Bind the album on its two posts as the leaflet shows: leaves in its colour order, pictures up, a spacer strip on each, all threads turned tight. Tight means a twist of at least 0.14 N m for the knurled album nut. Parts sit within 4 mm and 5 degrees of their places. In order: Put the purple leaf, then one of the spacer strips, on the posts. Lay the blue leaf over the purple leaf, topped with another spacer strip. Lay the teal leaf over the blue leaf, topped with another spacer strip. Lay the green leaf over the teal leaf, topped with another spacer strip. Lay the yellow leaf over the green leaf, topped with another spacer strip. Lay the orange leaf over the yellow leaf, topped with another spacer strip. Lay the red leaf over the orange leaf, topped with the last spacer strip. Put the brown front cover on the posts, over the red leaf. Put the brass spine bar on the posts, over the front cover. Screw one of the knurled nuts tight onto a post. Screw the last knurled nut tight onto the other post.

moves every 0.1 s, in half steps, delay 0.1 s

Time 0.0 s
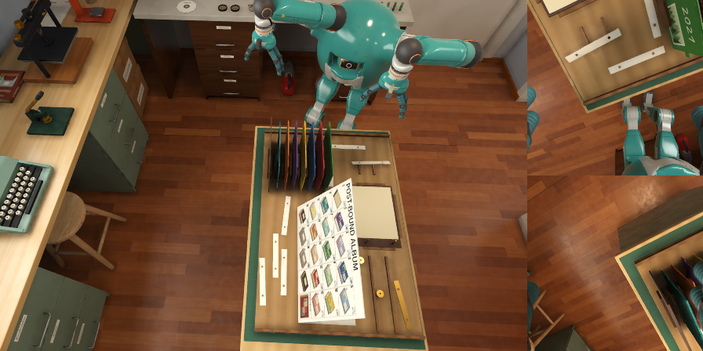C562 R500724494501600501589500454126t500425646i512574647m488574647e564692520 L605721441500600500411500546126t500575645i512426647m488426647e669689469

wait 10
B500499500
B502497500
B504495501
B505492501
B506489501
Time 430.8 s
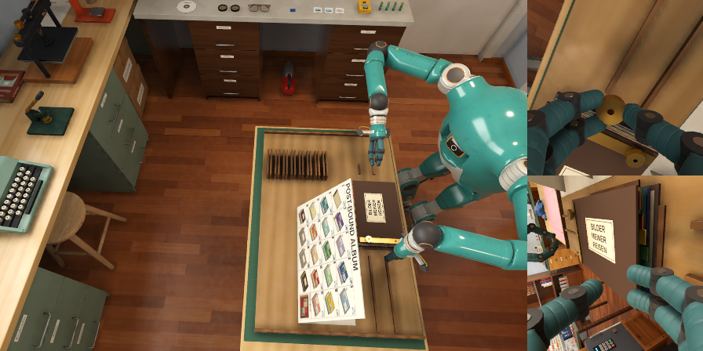C562 R613772414500550414501586550020t500481645i512518647m488518646e625747538 L614774323500600500414500449012t500514644i512483646m488486646e687715308

L513492534501436499500e504492501
L513492534501436499500e504492501
L513490534501436499500
L513492534501436499500
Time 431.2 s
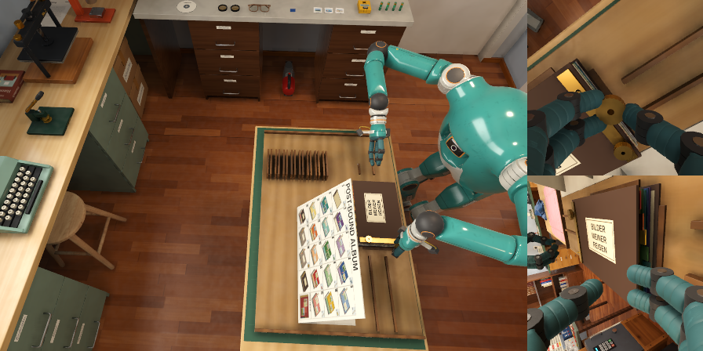C562 R613772414500550413501587550020t500481645i512518647m488518646e625747538 L617772330500600500447500415012t500514644i512483646m488486646e688713308

L511492532500438500500
L511496529500442500500t500478489m500520491
L511504526500448500500
L508522518501464499500
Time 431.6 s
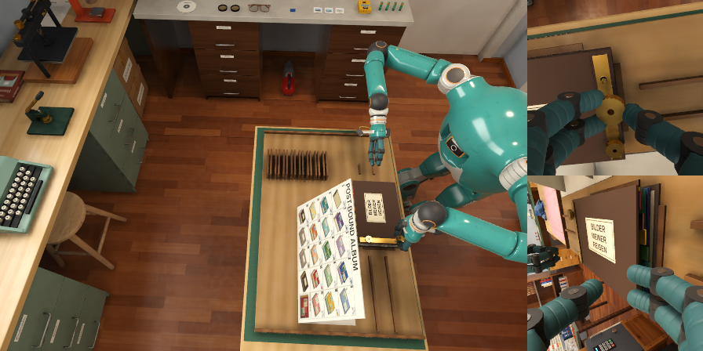C562 R613772414500550413501586550020t500481645i512518647m488518646e625747538 L619771336500600500487500401012t500514645i512483646m488486646e688712308

L503534508501482499500
L500526503
hold
L500500500
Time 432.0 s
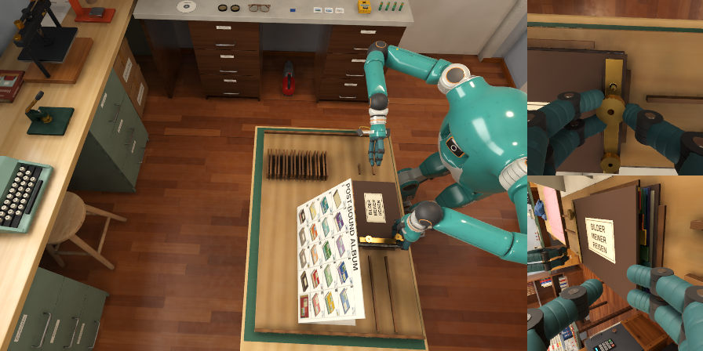C562 R613772414500550414501586550020t500481645i512518647m488518646e625747538 L619776338500600500495500400012t500514645i512483646m488486646e688713308

hold
L501502499
L506512500499500501500
L510524498
L508524497
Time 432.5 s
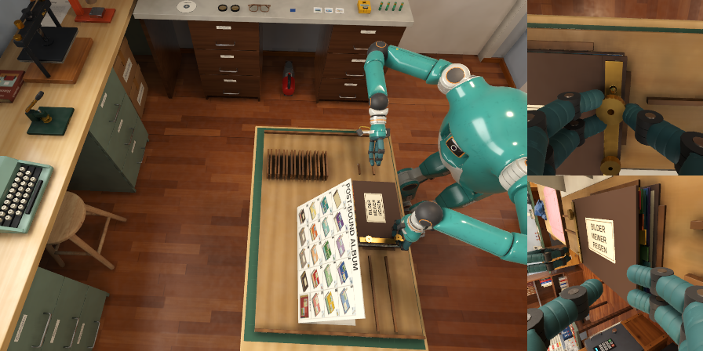C562 R613772414500550413501586550020t500481645i512518647m488518646e625747538 L620778337500600500495500400012t500514645i512483646m488486646e688714307

L504520498
L503516500
L500514500
L500512500
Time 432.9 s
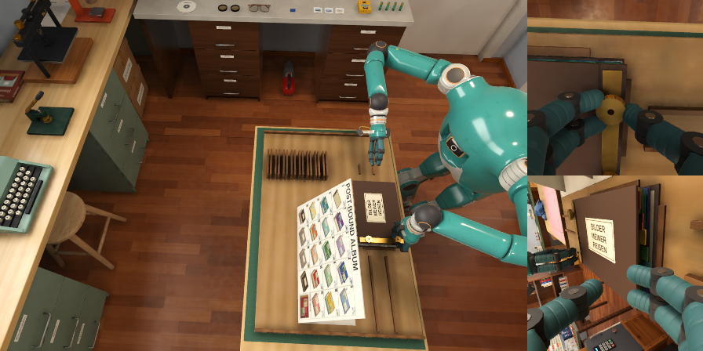C562 R613772414500550414501586550020t500481645i512518647m488518646e625747538 L621782337499600500495500400012t500514645i512483646m488486646e689715307

L500510500
hold
hold
L501500499500544500500t500480491i500518493m500518492e501494501
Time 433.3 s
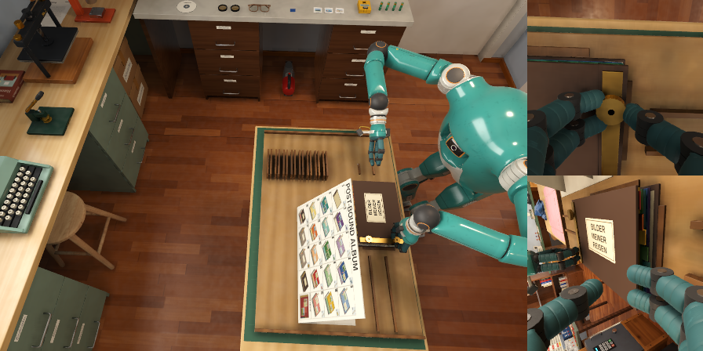C562 R613772414500550413501586550020t500481645i512518647m488518646e625747538 L621783337499600500495500400012t500514645i512483646m488486646e688715307

L501500499500590500500t500483493i500516494m500515493
L501500499499610501500t500486495i500514495m500513495
L501500499497614500500t500487495i500512495m500512495
L503500497497614500500t500488496i500511496m500511496e500500500
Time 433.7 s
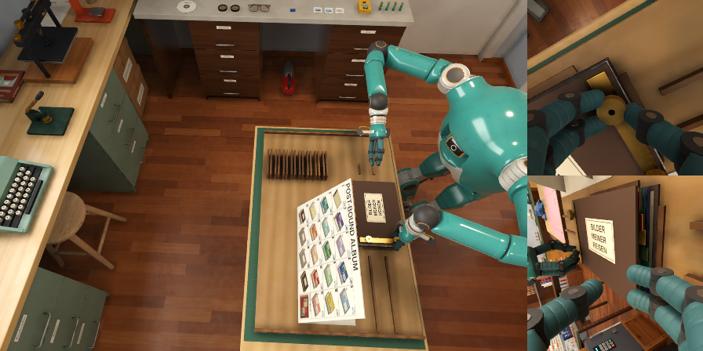C562 R613772414500550413501587550020t500481645i512518647m488518646e625747538 L621783338499600500430499429013t500515646i512484646m488486646e688716307

L501502496499612499500t500489496i500510497m500510496
L503500494500612500500i500509497
L503500494500612500500t500490496m500509496
L501502493499612501500i500508497
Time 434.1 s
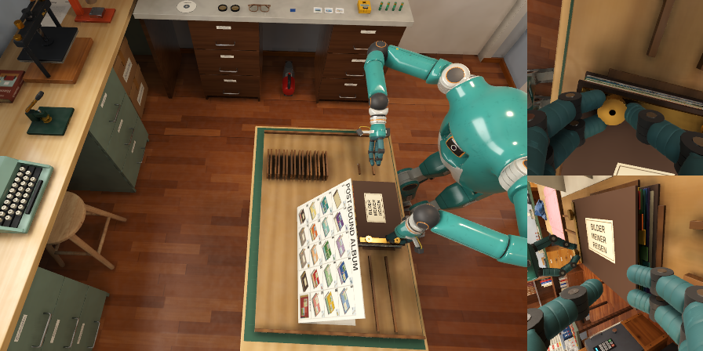C562 R613772414500550413501587550020t500481645i512518647m488518646e625747538 L621783338500600501400500504014t500516646i512484646m488486646e688717307

L501502493497612500500e504500498
L501500493497612500500m500508497
L500500492499612501500i500506498
L500500492499612501500
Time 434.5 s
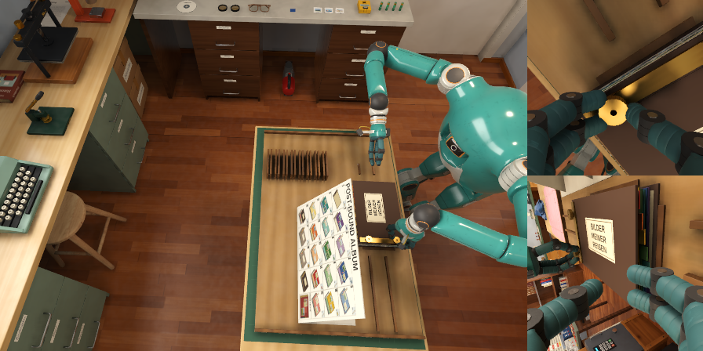C562 R613772414500550413501587550020t500481645i512518647m488518646e625747538 L621783338500600500435500576014t500517646i512485646m488487645e688717306

L498500490499612501500e501502499
L497500492497612500500e500498500
L497500492499612501500i500504499m500505498
L497500492499614501500
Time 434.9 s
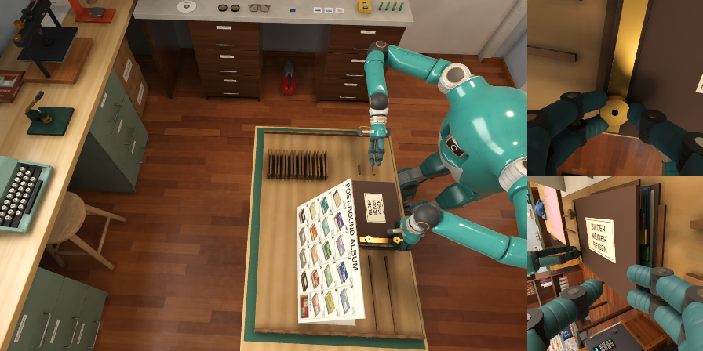C562 R613772414500550413501587550020t500481645i512518647m488518646e625747538 L621783338500600500511500599014t500518646i512486645m488488645e689718306

L496500493499614501500
L496500493499612501500e499498501
L497500494499612501500
L497498494499612501500
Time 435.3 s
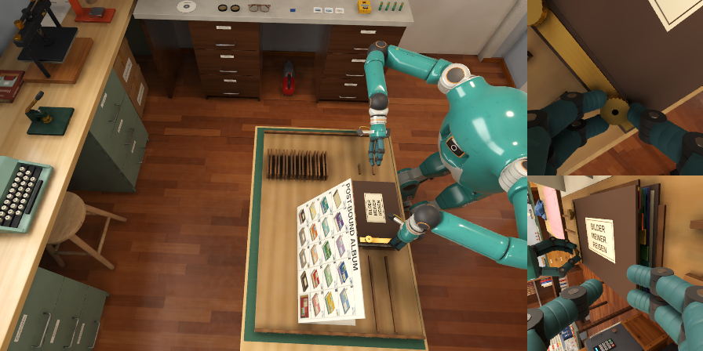C562 R613772414500550413501587550020t500481645i512518647m488518646e625747538 L621783338500600500581500558014t500518646i512485646m488488645e689718306

L496500496499612501500
L496500496499612501500
L496500496499606501500t500491497m500503499e500500500
L496498496499568501500t500497499i500502499m500501499
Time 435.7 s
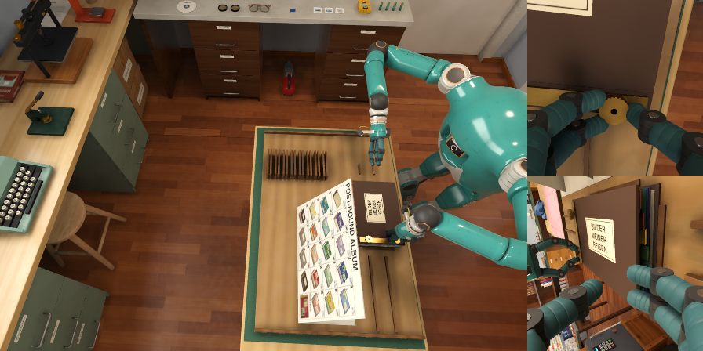C562 R613772414500550413501587550020t500481645i512518647m488518646e625747538 L621783338500600500598500482014t500517646i512484646m488487645e688720306

L497498497499526501500t500501500i500499500m500499500
L497500497t500503500i500498500m500498500
Lt500504500i500497500m500497500
Lt500504500i500496500m500496500
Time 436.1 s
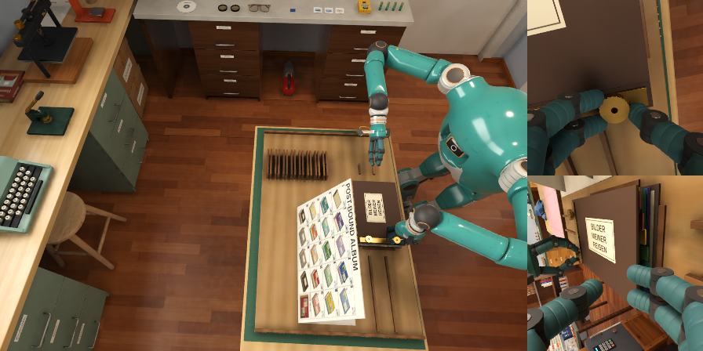C562 R613772414500550413501587550020t500481645i512518647m488518646e625747538 L621783337499600500596500471020t500520646i512482646m488485645e688719306

Lt500505500i500494500m500493501
Lt500503499
Li500498500m500495501
L500500500500490500500
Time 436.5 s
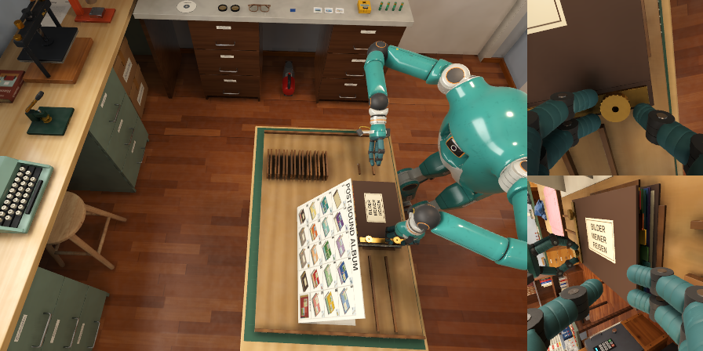C562 R613772414500550414501586550020t500481645i512518647m488518646e625747538 L621783337499600500596500471029t500524646i512477646m488479646e688719306

L500496500500450500500m500498500
L500494500500408500500
L500496500501390499500
L500500500501386499500e501492501
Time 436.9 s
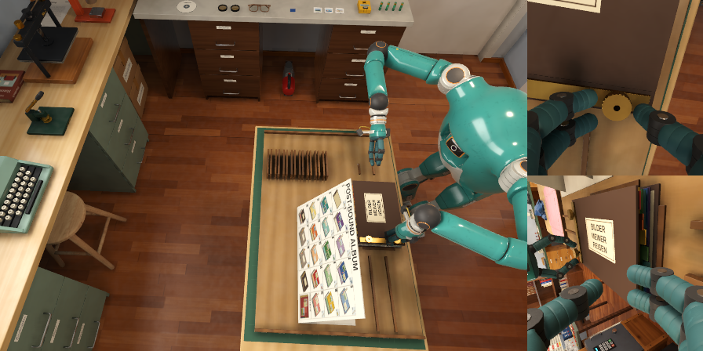C562 R613772414500550413501586550020t500481645i512518647m488518646e625747538 L621782337500600500596500526030t500524645i512477646m488477646e688720306

L500500500500386500500
L501498501500386500500
L501500501500384500500
L500500500500384500500e501492501
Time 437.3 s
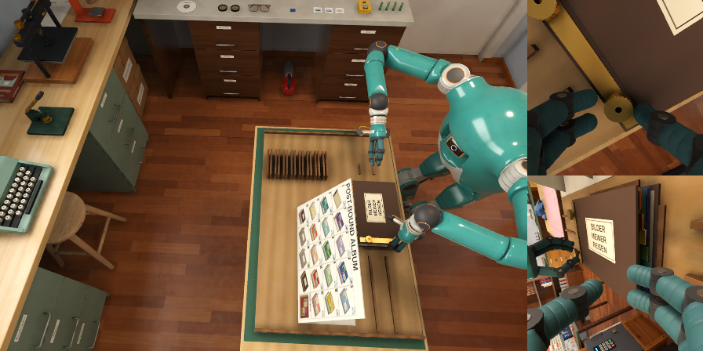C562 R613772414500550414501586550020t500481645i512518647m488518646e625747538 L621782337500600500544500590030t500524645i512477646m488477646e688719306

L500500500500386500500
L499500501501386501500
L500502500501386501500
L500500500500384500500e500492503
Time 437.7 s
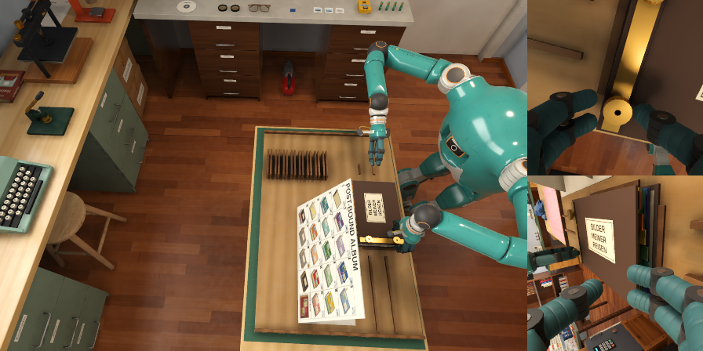C562 R613772414500550414501586550020t500481645i512518647m488518646e625747538 L621783337499600500462500592030t500524645i512477646m488477646e689718306

L500498500501386499500
L499498501501386499500
L500500500500386500500
L500500500500386500500e500490503
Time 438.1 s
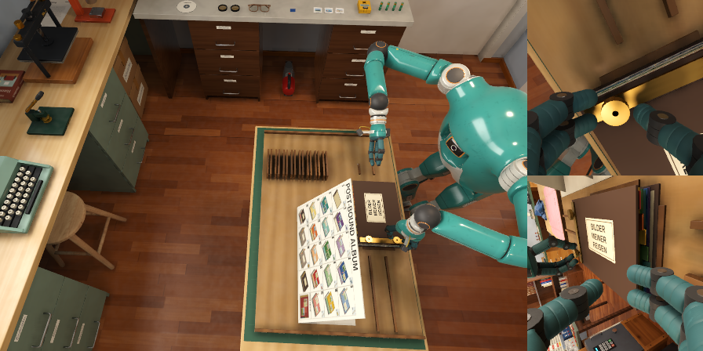C562 R613772414500550413501586550020t500481645i512518647m488518646e625747538 L621782337500600500405500532030t500524645i512477646m488477646e688717306

L500500500500384500500
L501500501500384500500
L501502501501386499500
L500500500501386499500
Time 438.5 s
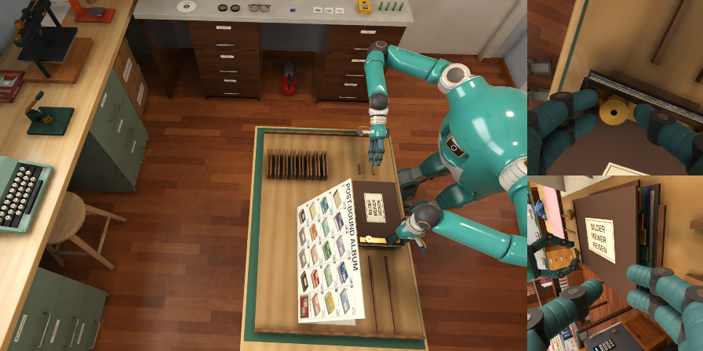C562 R613772414500550414501586550020t500481645i512518647m488518646e625747538 L621782338500600500413500450030t500524645i512477646m488477646e689716307

L500500500500386500500e500492503
L500500500500386500500
L500498500500384500500
L500500500500384500500t500496500i500504500m500504500
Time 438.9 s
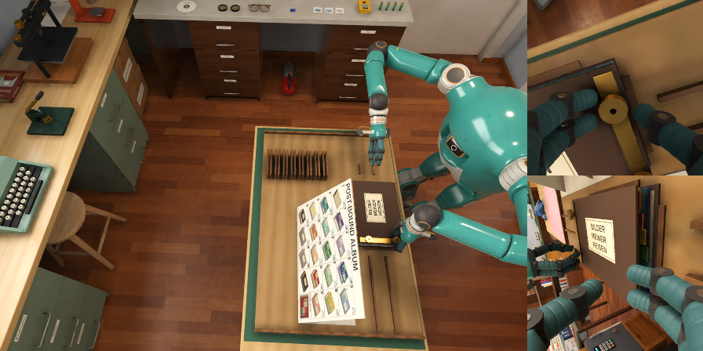C562 R613772414500550413501587550020t500481645i512518647m488518646e625747538 L621782338500600500480499402030t500524645i512477646m488477646e689715307

L500502500500386500500e500492503
L500504500501396501500t500496500i500504500m500504500
L500502500501436501500t500496500i500504500m500505500
L500502500501476499500t500496500i500504500
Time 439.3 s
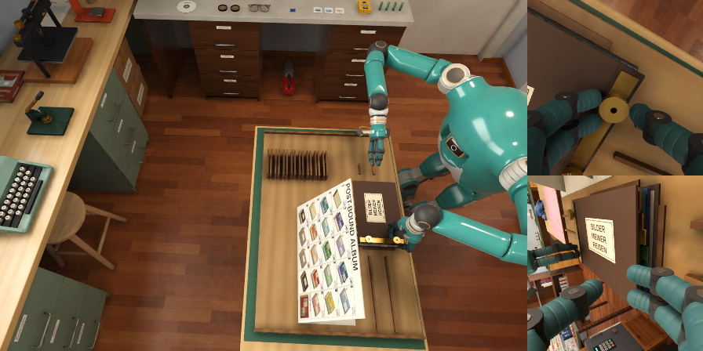C562 R613772414500550413501587550020t500481645i512518647m488518646e625747538 L621783338499600500548500412021t500520645i512481646m488482646e689714307

L500500500t500496500i500504500m500504500
L500500500500500500500t500498500i500500501m500505500
Lt500501500i500499500
Lt500499500i500502500m500501500
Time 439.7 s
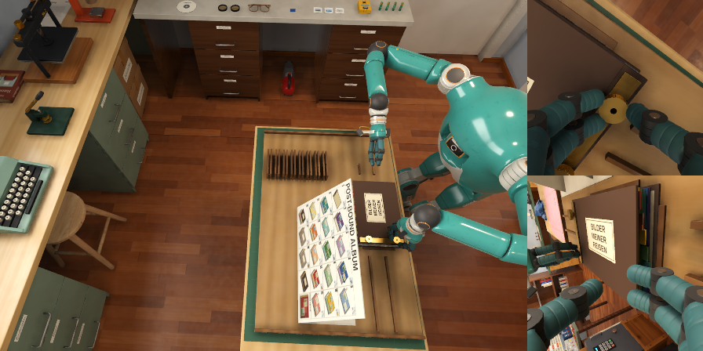C562 R613772414500550413501586550020t500481645i512518647m488518646e625747538 L621783338499600500549500413017t500518646i512482647m488485647e689714307

L500500500500512500500t500494498i500505498m500502499
L500500500500552500500t500491497i500507498m500504498
L500500500500592500500m500505498
L500500500499610501500t500492497e500500500
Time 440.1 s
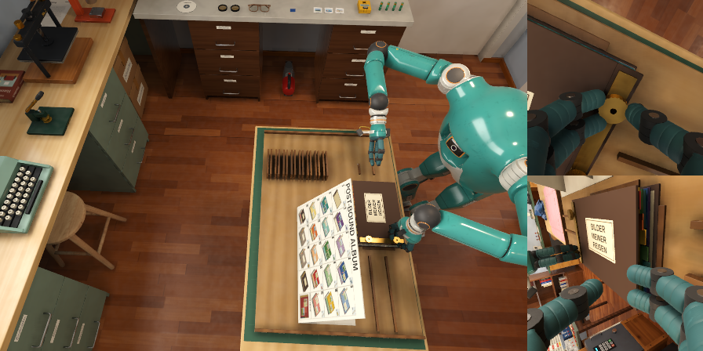C562 R613772414500550414501586550020t500481645i512518647m488518646e625747538 L621783338500600500516500401015t500517645i512484647m488486646e689715307

L500500500499614501500t500491497i500506498m500506498
L501500501500616500500i500507498m500507498
L503500500499616499500t500490496i500508497m500508497
L503500500497616500500t500489496e500500500
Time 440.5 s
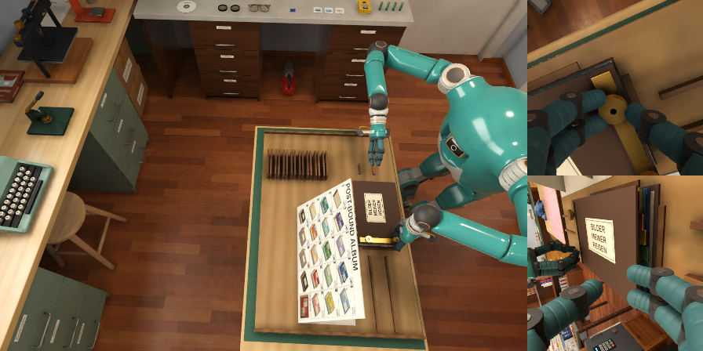C562 R613772414500550414501586550020t500481645i512518647m488518646e625747538 L621783338499600500436500423014t500517645i512485646m488486646e688715307

L501500499499614501500
L501500499500614500500i500507498
L503500497499614499500
L503500497497616500500
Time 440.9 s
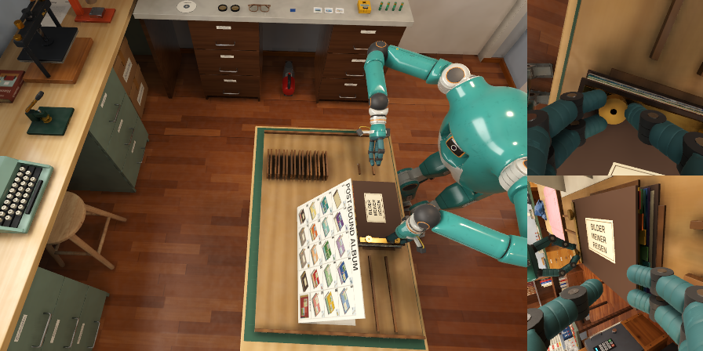C562 R613772414500550413501586550020t500481645i512518647m488518646e625747538 L621783338500600500400500497014t500517645i512485646m488486646e688716307

L503500497499616501500e503498500
L501500496500614500500
L501500496500614500500
L501500496499614501500
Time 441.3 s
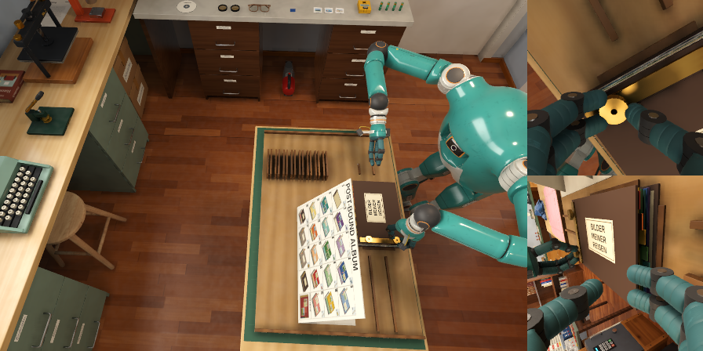C562 R613772414500550413501587550020t500481645i512518647m488518646e625747538 L621783338500600500432500573014t500517645i512485646m488486646e688717306

L501500496499616501500
L498500496497614500500e500500500
L498500496497614500500
L498498496499616501500
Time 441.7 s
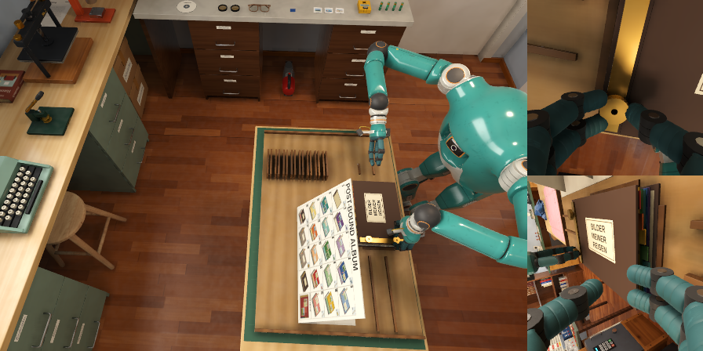C562 R613772414500550413501587550020t500481645i512518647m488518646e625747538 L621783338500600500510500600014t500517646i512485646m488487646e688718306

L498500496500616500500
L498500496500614500500e500500500
L497498497499614501500
L497498497499614501500
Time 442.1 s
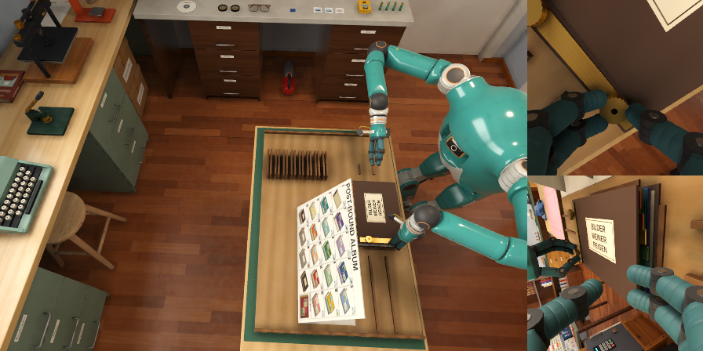C562 R613772414499550413501587550020t500481645i512518647m488518646e625747538 L621783338500600500581500558014t500517646i512485646m488487646e689719306

L497500497499616501500
L499500499499616501500e500500500
L499498499499604501500t500492497i500504498m500504498
L497498500500564500500t500498499i500501499m500501499
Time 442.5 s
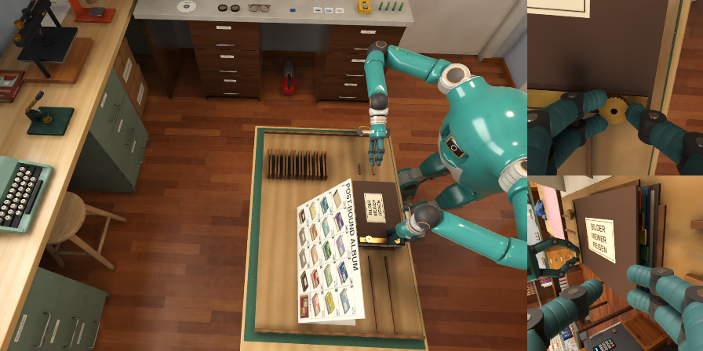C562 R613772414500550413501586550020t500481645i512518647m488518646e625747538 L621783338499600500598501480014t500517646i512485647m488487646e689719306

L497500500500524500500t500501500i500499500m500499500
Lt500502500i500498500m500498500
Lt500503500i500497500m500497500
Lt500504500i500495500m500494500
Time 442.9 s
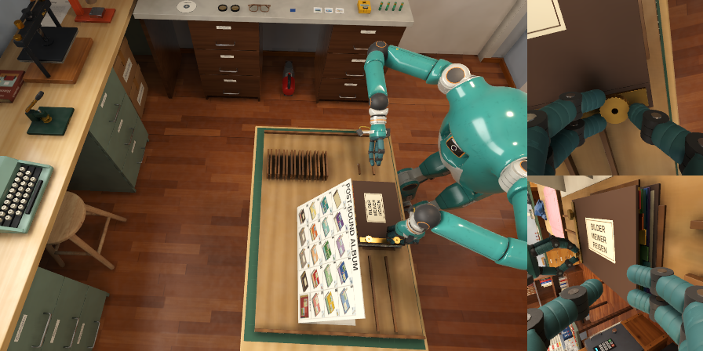C562 R613772414500550414501586550020t500481645i512518647m488518646e625747538 L621783338499600500595501470019t500520646i512483646m488485646e688720306

Lt500506499i500494500m500493500
Lt500504499
Lt500501500
L501498499500466500500
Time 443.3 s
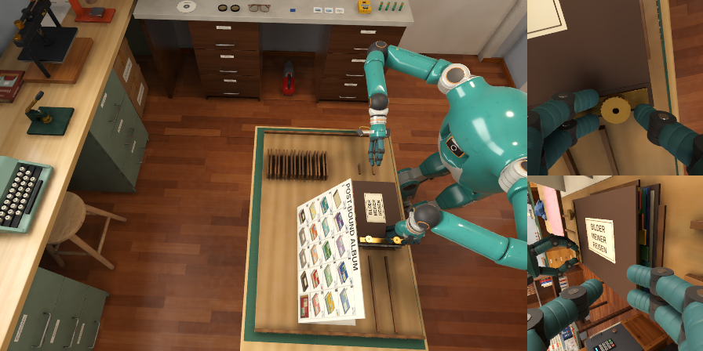C562 R613772414500550414501586550020t500481645i512518647m488518646e625747538 L621783338499600500595501470030t500525645i512478646m488478646e688720306

L501496499500420500500m500499500
L500496500501394499500e501492501
L500498500501388499500
L500498500500386500500
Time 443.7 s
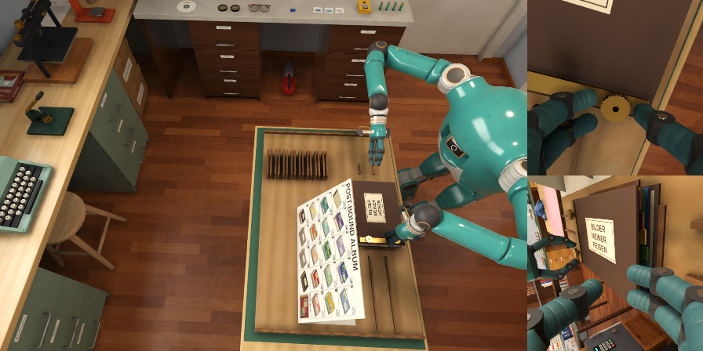C562 R613772414499550413501587550020t500481645i512518647m488518646e625747538 L621782338500600500593500537030t500524646i512477647m488477646e688719306

L500500500500386500500
L500500500500386500500e501492501
L500500500500386500500
L501500501500386500500
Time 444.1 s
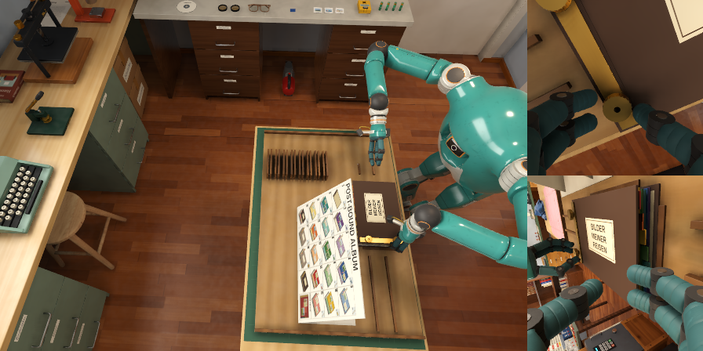C562 R613772414500550413501587550020t500481645i512518647m488518646e625747538 L621782338500600499533501594030t500524646i512477647m488477646e688718306

L501502501503386500500
L500500500501384501500e501494501
L500500500500384500500
L500500500500386500500
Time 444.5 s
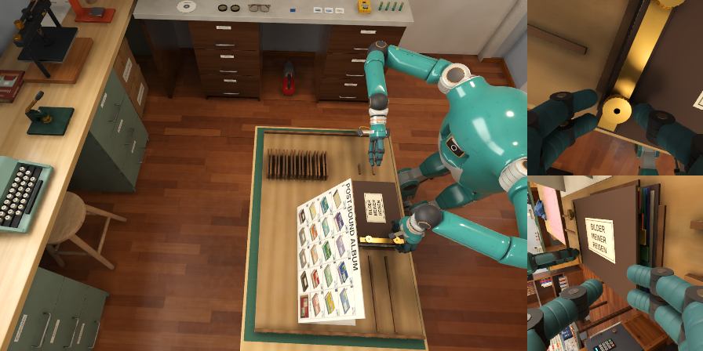C562 R613772414500550414501586550020t500481645i512518647m488518646e625747538 L621782338499600500451500587030t500524646i512477647m488477646e689717306

L500500500501386499500
L500500500501386499500e500492503
L500500500500386500500
L500498500500386500500
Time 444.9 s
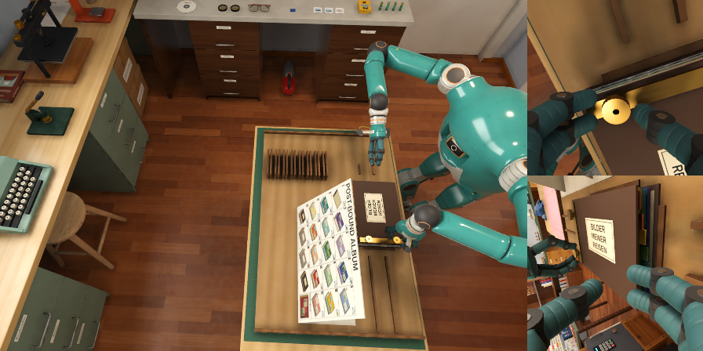C562 R613772414500550414501586550020t500481645i512518647m488518646e625747538 L621782338500600500402500521030t500524646i512477647m488477646e689716307

L500500500500386500500
L500500500500386500500e500490503
L500500500500386500500
L500500500501386501500
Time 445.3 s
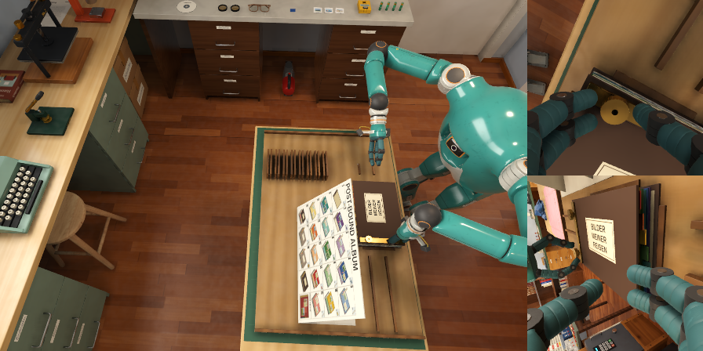C562 R613772414499550413501587550020t500481645i512518647m488518646e625747538 L621782338499600499419499441030t500524646i512477647m488477646e689715307

L500502500501386499500
L500500500501386499500
L500500500500386500500t500498500i500501500m500501500e500492503
L500500500500386500500t500495500i500505500m500504500
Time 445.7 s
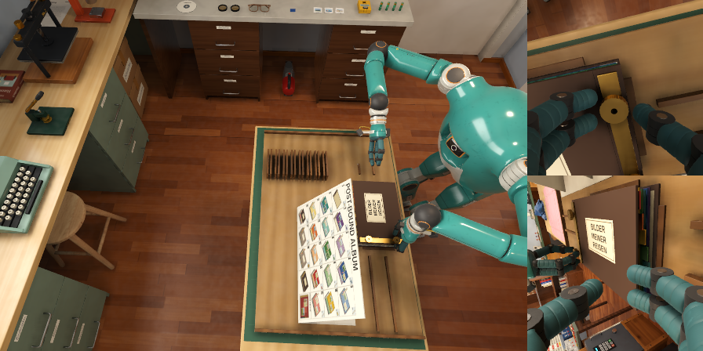C562 R613772414500550414501586550020t500481645i512518647m488518646e625747538 L621782338500600499491499400029t500524646i512477647m488477646e689714307

L500502500500388500500t500495500
L500504500500418500500t500495500i500505500m500504500
L500504500501462501500t500495500i500505500m500504500
Lt500495500i500505500m500504500
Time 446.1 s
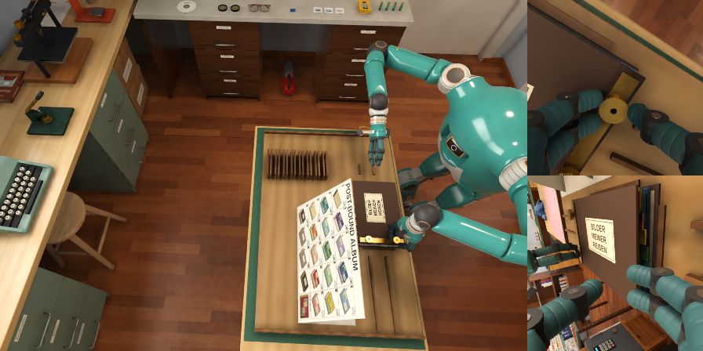C562 R613772414500550414501586550020t500481645i512518647m488518646e625747538 L621783338499600499547500412019t500518646i512483647m488482646e689714307

Lt500500499i500505500m500504500
Lt500501500i500500499m500504501
Lt500495499i500502499m500501500
Lt500490497i500505498m500503498
L500500500499534499500t500487496i500507498m500504498
L500500500499580499500t500490496i500506498e499496501
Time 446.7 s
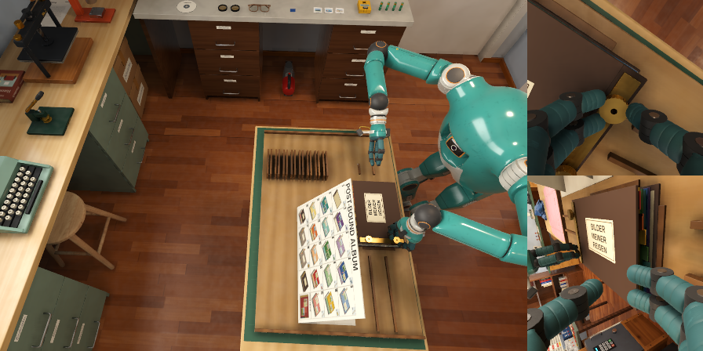C562 R613772414500550414501586550020t500481645i512518647m488518646e625747538 L621783338499600500545500410016t500517646i512484646m488484646e689714307

L500500503500606500500m500505498
L500498503500612500500i500507498m500506498
L501500501500614500500t500489496i500508498
L501500501500616500500t500488495i500508497m500507497e500502500
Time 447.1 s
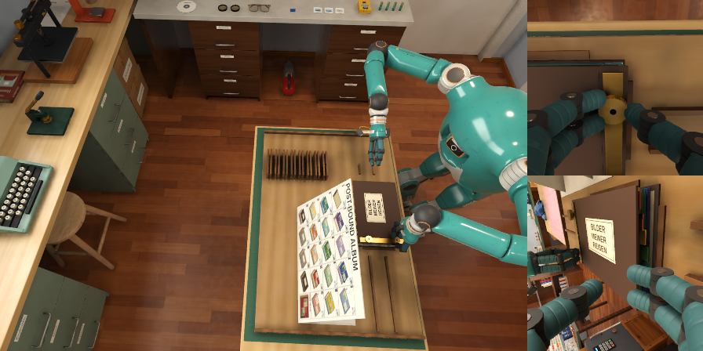C562 R613772414500550414501586550020t500481645i512518647m488518646e625747538 L621783338499600500470499405015t500516646i512485646m488485646e689715307

L501498501500616500500
L503498500500614500500
L503500500499614501500m500506498
L503500500499614501500e500500500
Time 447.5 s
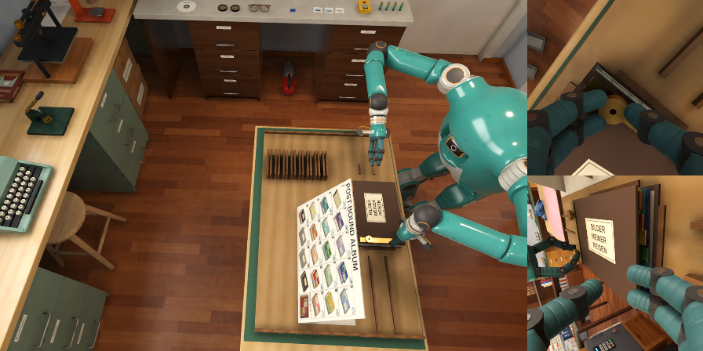C562 R613772414500550413501586550020t500481645i512518647m488518646e625747538 L621783338499600500409500460014t500516646i512485646m488485646e689716307

L501498499499614499500
L501498499499614499500
L503500497499614501500
L503498497499614501500e504500498
